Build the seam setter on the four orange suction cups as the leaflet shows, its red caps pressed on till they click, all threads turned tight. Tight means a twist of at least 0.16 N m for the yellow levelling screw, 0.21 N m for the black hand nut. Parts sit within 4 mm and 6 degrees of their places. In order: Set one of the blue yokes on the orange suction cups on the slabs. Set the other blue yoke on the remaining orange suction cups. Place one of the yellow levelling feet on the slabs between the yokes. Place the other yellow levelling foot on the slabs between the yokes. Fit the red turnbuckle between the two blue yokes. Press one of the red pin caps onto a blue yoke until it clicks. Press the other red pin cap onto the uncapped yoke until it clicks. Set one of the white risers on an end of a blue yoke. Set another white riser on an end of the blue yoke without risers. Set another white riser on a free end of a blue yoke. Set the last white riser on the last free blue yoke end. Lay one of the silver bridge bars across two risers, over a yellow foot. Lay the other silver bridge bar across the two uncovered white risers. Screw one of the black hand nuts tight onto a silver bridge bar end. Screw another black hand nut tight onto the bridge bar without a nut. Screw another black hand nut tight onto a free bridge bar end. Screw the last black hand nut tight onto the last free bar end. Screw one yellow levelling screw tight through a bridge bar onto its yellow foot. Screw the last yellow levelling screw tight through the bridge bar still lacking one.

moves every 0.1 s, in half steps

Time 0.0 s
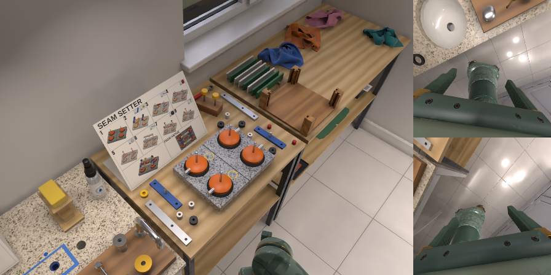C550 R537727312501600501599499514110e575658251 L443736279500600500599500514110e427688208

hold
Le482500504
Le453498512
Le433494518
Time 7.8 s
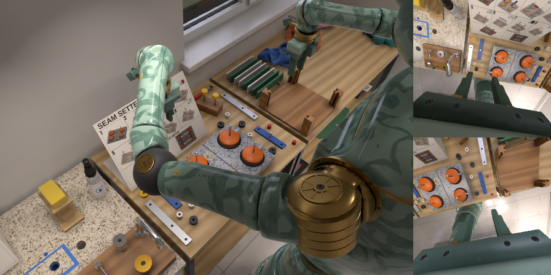C550 R578682477500600500571500570042e649635467 L471682414500600500571500570042e478638342

B508486507
B506489505
B504492504
B503495503
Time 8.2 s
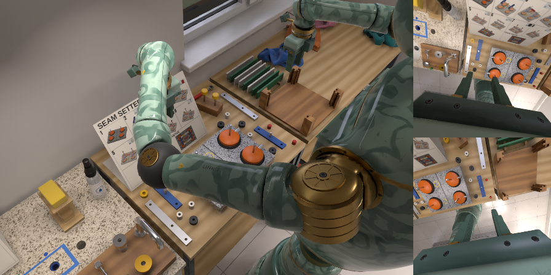C550 R577682482500600500570500571042e648635474 L471682417500600500570500571042e479638346

hold
hold
hold
hold
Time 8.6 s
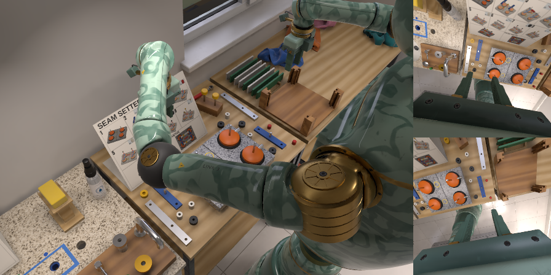C550 R576682482501600500570499572042e648635474 L471682417500600500570500571042e480638346

hold
hold
hold
hold
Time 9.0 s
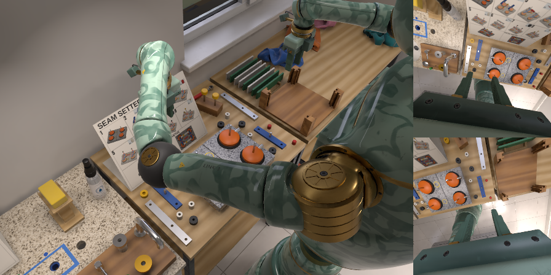C550 R576682482500600500570500571042e648635474 L471682417500600500570500571042e480638346

hold
R502504500 L502504500
R500514500e500504502 L500514500e494504499
R500524500e500512504 L500526500e490510497
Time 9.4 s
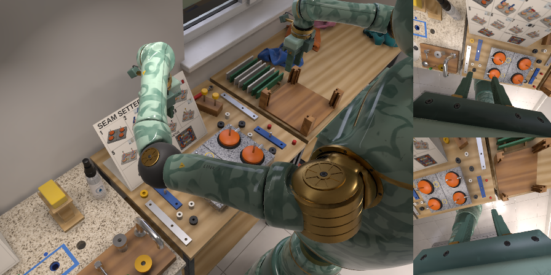C550 R577684482501600500570499572042e648635474 L471684417500600500570500571042e479639346

R500534500e502524504 L500534498e490520497
R500542500e502532504 L502540500e492528497
R500550498e500538502 L500550500e494536499
R502550498e500540502 L500552498e496538498
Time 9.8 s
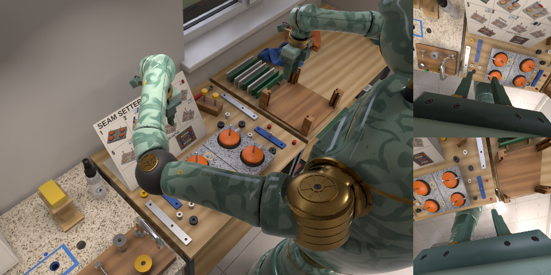C550 R576693482501600500570499572042e648642475 L471693417500600500570500571042e478645345

R500540500e500534502 L500540498e494534499
R500538500e500534504 L500536500e494532501
R502540500e500536504 L500540500e494534501
R502542500e500538504 L502542500e494536501
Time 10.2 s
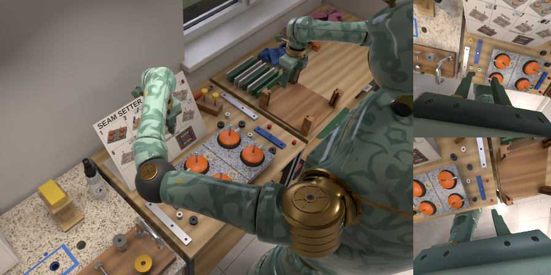C550 R576703482501600500570499572042e648650476 L471703417500600500570500571042e476653345

R500542500e500538504 L502542500e494538501
R500542498e498540504 L500542498e494538501
R500538498e498538504 L500540498e494536499
R500536500e500536504 L500536498e494534501
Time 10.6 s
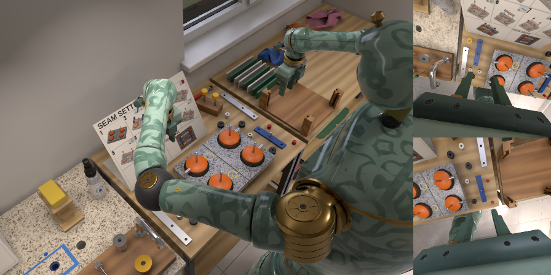C550 R576712482501600500570499572042e648658476 L471712417500600500570500571042e475661345

R502536500e500534504 L500536500e494532501
R502536500e500534504 L502536500e492532501
R500538500e498536504 L502536500e492534501
R500538498e498538504 L500538498e492534501
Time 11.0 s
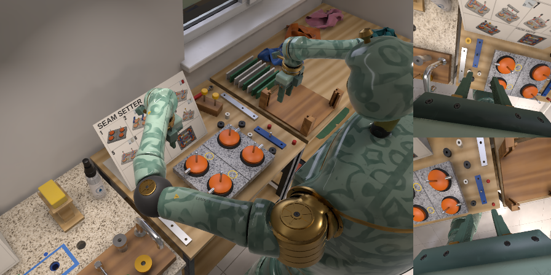C550 R576720483501600500570499572042e648666477 L471720418500600500570500571042e473668345

R500538498e498538504 L500540498e492534501
R500536500e498536504 L500536500e492532501
R502536500e500534504 L500536500e492532501
R502536498e500534504 L500536498e490532501
